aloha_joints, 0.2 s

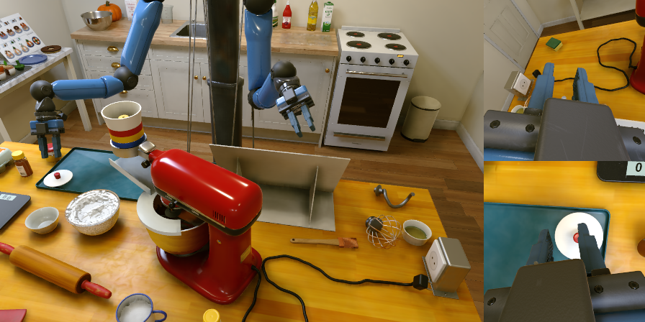R joints 25 25 80 22 -87 -45, 633 -378 130, 43 21 -88, 39 -92 -3, 35. L joints 32 6 130 0 -66 -35, 533 493 361, 80 49 -34, 26 -80 -54, 27. Torso joints 838. Base. Camera 1335 586 837, -76 -26 -60, -33 94 1
[0.551, 0.104, 2.269, 0.002, -1.152, -0.609, 0.29, 0.428, 0.437, 1.399, 0.381, -1.510, -0.782, 0.37, 0.838, 0.000, 0.000, 0.000]

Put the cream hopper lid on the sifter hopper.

[0.551, 0.105, 2.267, 0.001, -1.153, -0.608, 0.29, 0.485, 0.375, 1.340, 0.435, -1.355, -0.889, 0.37, 0.838, 0.000, 0.000, 0.000]
